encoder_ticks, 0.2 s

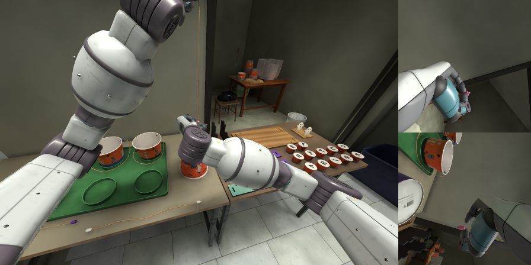R joints 84 27 -66 122 -10 -82 -8, 762 9 1099, 83 -49 -25, 53 84 12, 10, tips 24 36 133, 26 79 135, 9 54 93. L joints 99 23 -37 117 11 -75 147, 778 -1 1524, 63 -74 25, -78 -62 12, 0, tips 25 -45 133, 28 -69 135, 9 -56 79. Torso joints 443. Base. Head 0 35. Camera 222 0 1415, 82 0 -57, 0 -100 0
3004,2352,1297,3438,1929,1115,1954,10,24,36,133,26,79,135,9,54,93,3171,2306,1630,3380,2171,1193,3716,0,25,-45,133,28,-69,135,9,-56,79,443,0,0,2048,2049,2446

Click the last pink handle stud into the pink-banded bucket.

3003,2356,1301,3420,1933,1138,1955,10,24,36,133,26,79,135,8,55,93,3171,2306,1630,3381,2172,1193,3716,0,27,-53,129,29,-61,131,9,-56,79,443,0,0,2048,2049,2446
